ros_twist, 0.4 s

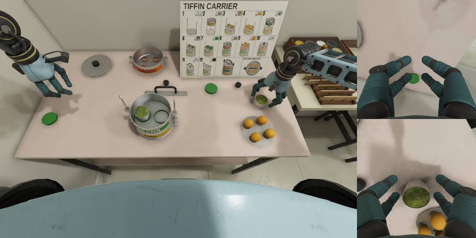R 501 -377 32, 0 0 -100, -70 -72 0, 66, tips 19 -41 131, 19 41 131, -19 41 131, -19 -41 131. L 443 399 161, 0 0 -100, -95 -32 0, 17, tips 18 17 131, 19 -17 131, -19 -17 131, -19 17 131. Base. Head 0 63. Camera 117 0 575, 45 0 -89, 0 -100 0

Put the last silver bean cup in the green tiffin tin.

right_twist: {linear: {x: 0.000, y: 0.000, z: 0.000}, angular: {x: 0.00, y: 0.00, z: 0.00}}
right_gripper: {position: 0.049}
right_thumb: {thumb_x: 0.000, thumb_y: 0.020, thumb_z: 0.000}
right_index: {index_x: 0.000, index_y: -0.021, index_z: 0.000}
right_middle: {middle_x: 0.000, middle_y: -0.022, middle_z: 0.000}
right_ring: {ring_x: 0.000, ring_y: 0.019, ring_z: 0.000}
left_twist: {linear: {x: 0.000, y: 0.000, z: 0.000}, angular: {x: 0.00, y: 0.00, z: 0.00}}
left_gripper: {position: 0.017}
left_thumb: {thumb_x: 0.000, thumb_y: 0.000, thumb_z: 0.000}
left_index: {index_x: 0.000, index_y: 0.000, index_z: 0.000}
left_middle: {middle_x: 0.000, middle_y: 0.000, middle_z: 0.000}
left_ring: {ring_x: 0.000, ring_y: 0.000, ring_z: 0.000}
cmd_vel: {linear: {x: 0.000, y: 0.000}, angular: {z: 0.000}}
head: {pan: 0.00, tilt: 0.00}
